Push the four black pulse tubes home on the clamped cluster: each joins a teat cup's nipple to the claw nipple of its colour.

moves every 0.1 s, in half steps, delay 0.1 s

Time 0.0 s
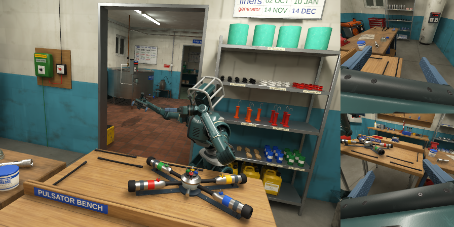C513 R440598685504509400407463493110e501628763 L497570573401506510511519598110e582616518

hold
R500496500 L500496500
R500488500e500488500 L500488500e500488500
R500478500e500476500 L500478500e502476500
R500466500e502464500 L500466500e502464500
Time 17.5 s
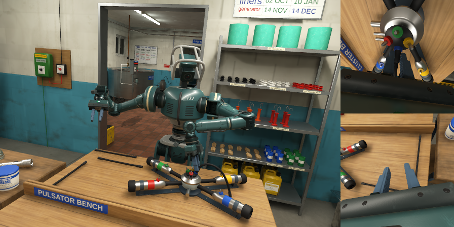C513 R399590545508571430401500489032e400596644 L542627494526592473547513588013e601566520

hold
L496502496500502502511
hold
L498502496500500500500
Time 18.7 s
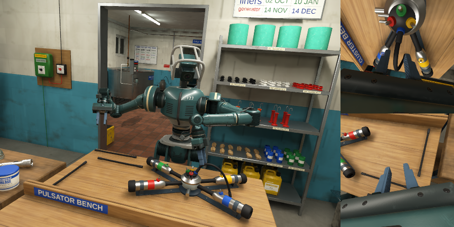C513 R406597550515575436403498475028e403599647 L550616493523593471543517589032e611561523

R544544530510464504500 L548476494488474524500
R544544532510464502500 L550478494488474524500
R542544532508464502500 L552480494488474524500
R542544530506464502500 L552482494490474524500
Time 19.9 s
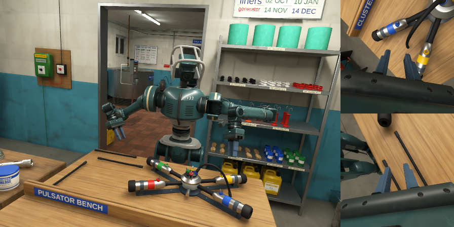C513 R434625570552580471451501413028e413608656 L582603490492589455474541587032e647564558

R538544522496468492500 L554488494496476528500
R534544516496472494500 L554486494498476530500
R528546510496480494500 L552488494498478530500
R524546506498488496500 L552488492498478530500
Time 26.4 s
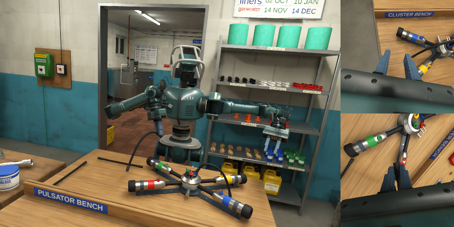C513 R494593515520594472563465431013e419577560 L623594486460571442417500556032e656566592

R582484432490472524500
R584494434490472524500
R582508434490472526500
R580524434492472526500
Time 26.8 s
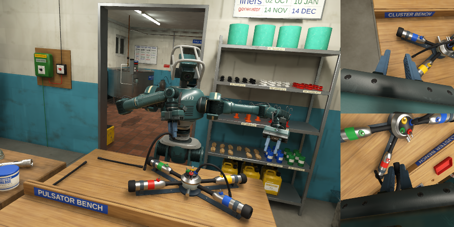C513 R511591502509594468581475447013e438566548 L623594486460571442417500556032e656566592

R574544438494472526500
R568560442496472526500
R558572452496474524500
R548578462496476520500
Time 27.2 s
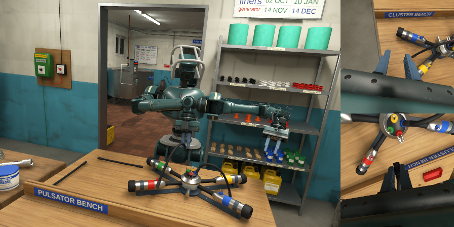C513 R525601489496594465593491465013e460562543 L623594486460571442417500556032e656566592

R536576476498482514500
R524568490500490506500
R516554500500496502500
R510540506
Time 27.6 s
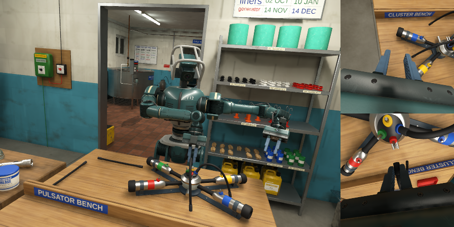C513 R532615485491593463597500476013e472567543 L623594486460571442417500556032e656566592

R506522506
R502510504
hold
hold
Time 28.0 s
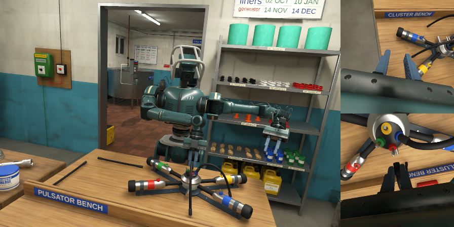C513 R533620486491593463597500476013e473570543 L623594486460571442417500556032e656566592

hold
hold
R500514504
R500526510e494522502
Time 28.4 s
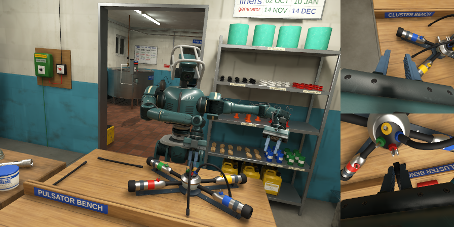C513 R533620486491593463597500476013e473570543 L623594486460571442417500556032e656566592

R500522510
R500512506
R500508504
R502510504
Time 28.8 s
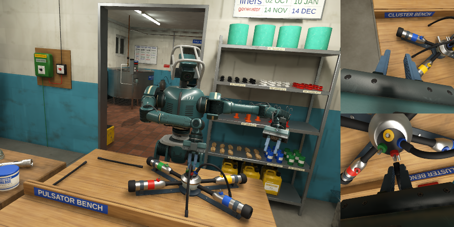C513 R533624487491593463597500476013e472573543 L623594486460571442417500556032e656566592

R502510506
R502512506
R502514508502500500500
R502518508
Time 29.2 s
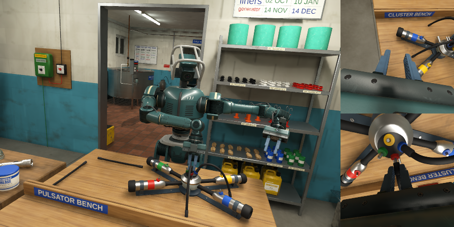C513 R533626488491592463597499476013e471574543 L623594486460571442417500556032e656566592

R502516508
R502512506
hold
hold
R502522510506500498500
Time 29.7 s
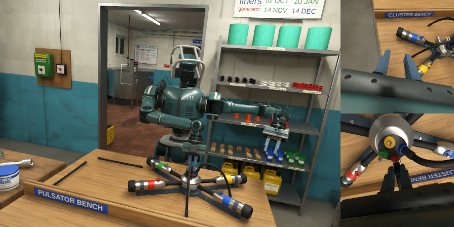C513 R533627489491592463597499476013e471574543 L623594486460571442417500556032e656566592

R504532514
R504538518508500500500
R506544520512498500500
hold
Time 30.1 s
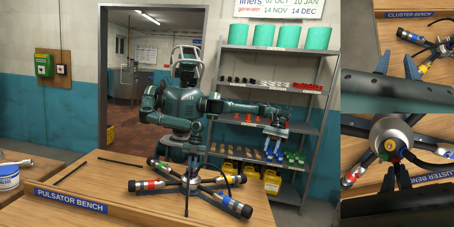C513 R534628490491592462597499475013e471575543 L623594486460571442417500556032e656566592

hold
R504528512508500500500
R502516508506500500500
R500506502504500500500
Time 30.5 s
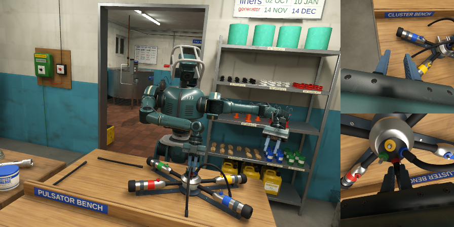C513 R534628490491592462597499476013e471575543 L623594486460571442417500556032e656566592

R500496498500500500500
R500494496
hold
hold
hold
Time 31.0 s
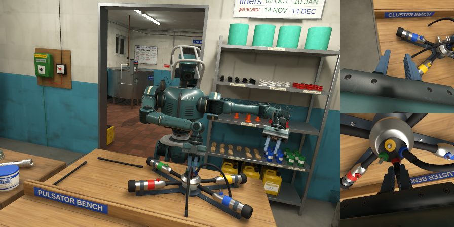C513 R534628490491593463597500476013e471575543 L623594486460571442417500556032e656566592

R498494496498500500511
hold
hold
hold
R500496500
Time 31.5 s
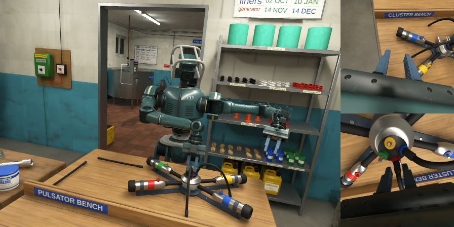C513 R533627489491592463597499476024e471574543 L623594486460571442417500556032e656566592

R492478506
R482460514500500500504
R466444526500504496500
R454438538500508492500
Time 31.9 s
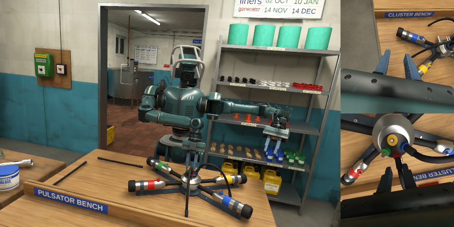C513 R532623490491592462597499476027e468572543 L623594486460571442417500556032e656566592

R450448544502516484500
R452462544504522476500e422510512
R452476544504526472500
R450482544504528472500
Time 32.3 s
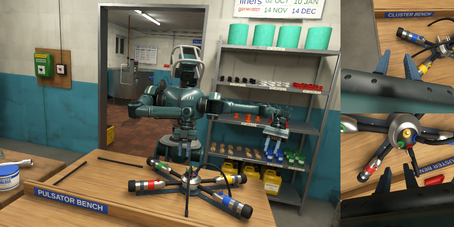C513 R522612499498593464593489466028e453570544 L623594486460571442417500556032e656566592

R448486544506528474500
R448488544508528474500
R446492544508528474500
R446494542508526474500
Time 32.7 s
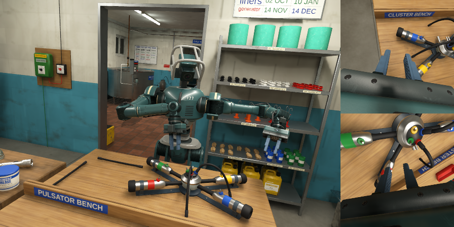C513 R511608508509594467581473447028e437574549 L623594486460571442417500556032e656566592

R446498542510526474500
R446500542512526474500
R444504542512526474500
R444506540512526476500
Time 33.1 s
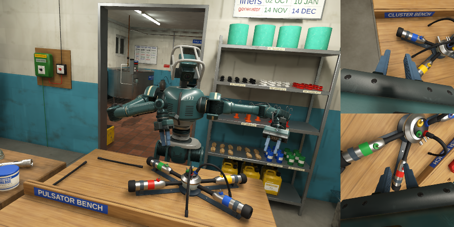C513 R500607517521593470562463431028e421580559 L623594486460571442417500556032e656566592

R446510540512526476500
R446512540514526476500
R446518540516526476500
R446522538516526476500
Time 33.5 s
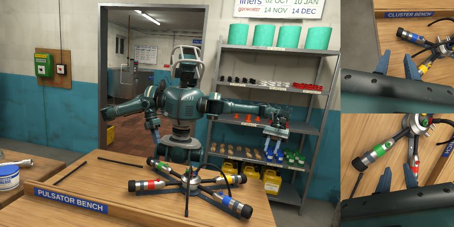C513 R488609525533591473541461417028e408585574 L623594486460571442417500556032e656566592

R448526536516524476500
R450528536516524476500
R452534536518524476500
R454538534518524478500
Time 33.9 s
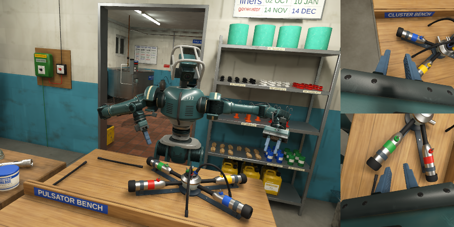C513 R477614533544587477518466408028e398587593 L623594486460571442417500556032e656566592

R456544532520522478500
R460546530520522478500
R462550528520522478500
R466554526522522478500
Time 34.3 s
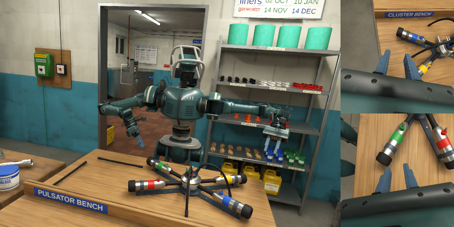C513 R467623540554582481497479402028e393585610 L623594486460571442417500556032e656566592

R470558524522522478500
R476558520520518482500
R484558514514512488500
R494556510508506494500
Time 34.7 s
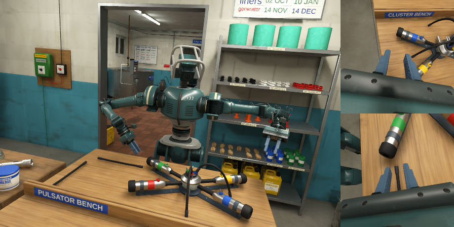C513 R461635545563576484479496402028e392583620 L623594486460571442417500556032e656566592

R502544506
R504530500
R504514500500500500500
hold
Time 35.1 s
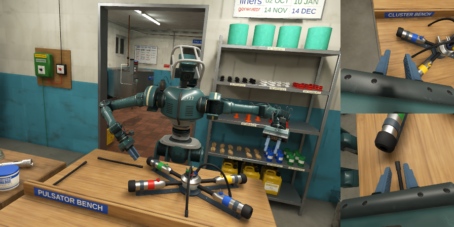C513 R461644546565574484477500403028e392586620 L623594486460571442417500556032e656566592

R500500500
hold
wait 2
R508518500
R516534498500502500500
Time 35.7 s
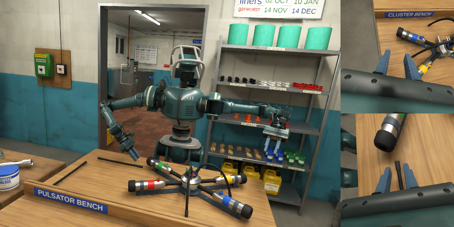C513 R461645546565574484477500403028e392586620 L623594486460571442417500556032e656566592

R520544498
R518542498500502500500
R514536498
R510526498
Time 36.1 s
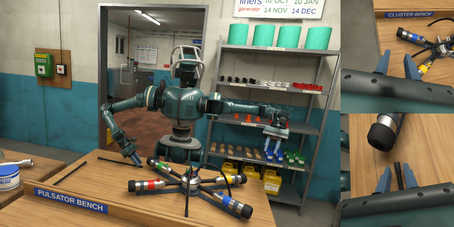C513 R465654546565574484475500403028e394591618 L623594486460571442417500556032e656566592

R504514498
hold
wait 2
R500502500
R500500500500500500472
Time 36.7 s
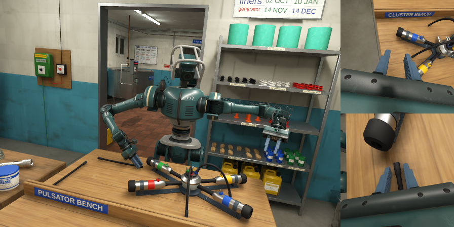C513 R466656546565574484475500403028e395593618 L623594486460571442417500556032e656566592

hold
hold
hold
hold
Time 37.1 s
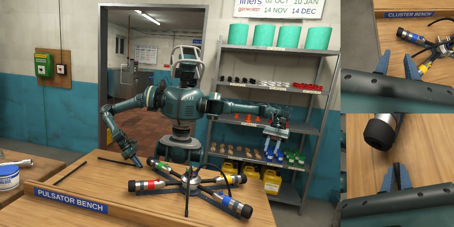C513 R466656546565574484475500403013e395593618 L623594486460571442417500556032e656566592

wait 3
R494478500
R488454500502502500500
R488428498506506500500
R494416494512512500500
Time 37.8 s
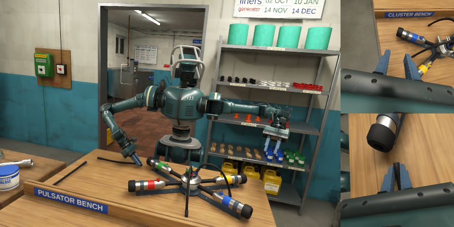C513 R464651546565574483475501403013e394591618 L623594486460571442417500556032e656566592

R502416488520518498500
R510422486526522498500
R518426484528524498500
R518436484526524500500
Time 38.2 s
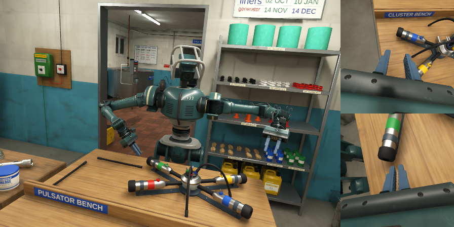C513 R464634544563576486463513408002e392586616 L623594486460571442417500556032e656566592

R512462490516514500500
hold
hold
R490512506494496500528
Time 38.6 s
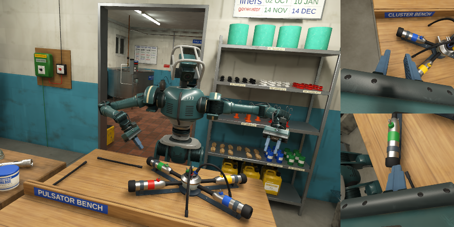C513 R467625542562578489454524415000e393586611 L623594486460571442417500556032e656566592

R480524510490490500500
R472534516484484500500
R468540518478480500500
R470544516476478502500
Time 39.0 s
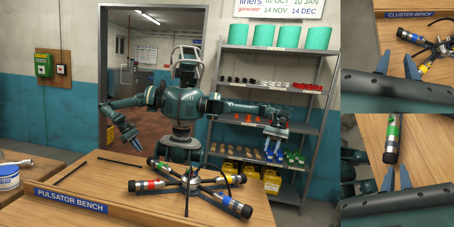C513 R463630543563577487460518410017e392585616 L623594486460571442417500556032e656566592

R476546512478480502500
R490546506482482500500
R500544502486488500500
R506536498
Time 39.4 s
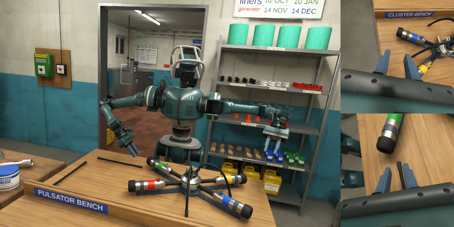C513 R459639546565575484473503404028e392584621 L623594486460571442417500556032e656566592

R508528498498498502500
R506516498
R502506500
hold
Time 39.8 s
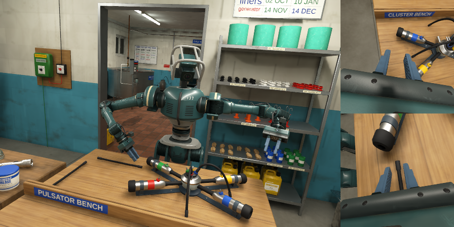C513 R460645546565575484476500403028e393587620 L623594486460571442417500556032e656566592

hold
R508516498500502500500
R516532498500504500500
R522542498500504498500
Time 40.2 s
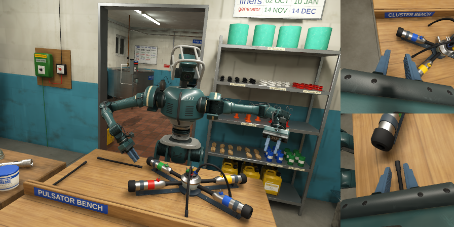C513 R461648546564575483475500403028e393588620 L623594486460571442417500556032e656566592

R518542498500504500500
R514536496
R508526496
R506514498
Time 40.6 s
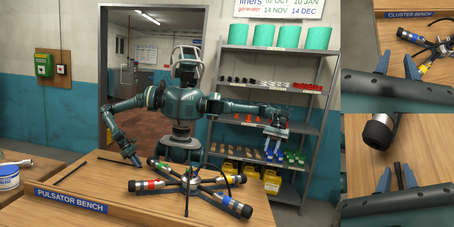C513 R465655545564575482473500404028e395593619 L623594486460571442417500556032e656566592

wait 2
R502502500
R502500500500500500472
R502498500
hold
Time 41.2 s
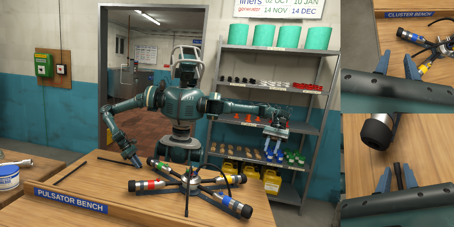C513 R465656545564575482473500404026e395594618 L623594486460571442417500556032e656566592

hold
hold
hold
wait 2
R492480504
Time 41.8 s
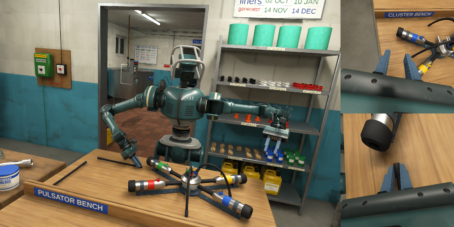C513 R465656545564575482473500404013e395594618 L623594486460571442417500556032e656566592

R488456506502502500500
R492434504508506500500
R502424502514512498500
R512428498520518498500
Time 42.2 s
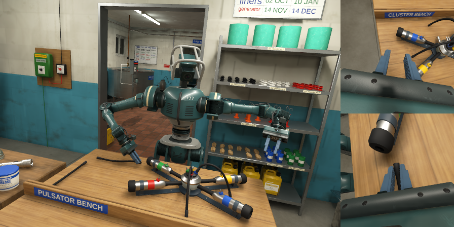C513 R463648546564575482471502404013e393589620 L623594486460571442417500556032e656566592

R520438496526524498500
R528446496528526498500
R532448494528526498500
R538450492528526498500
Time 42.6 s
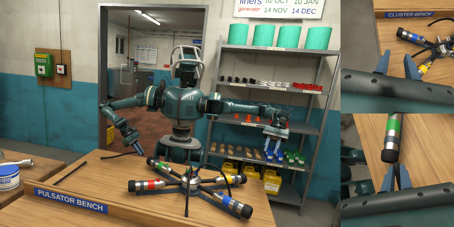C513 R467634545562577486456519412013e393587616 L623594486460571442417500556032e656566592

R540454490528526500500
R542458490526526500500
R544460488526526500500
R546460488526526500500
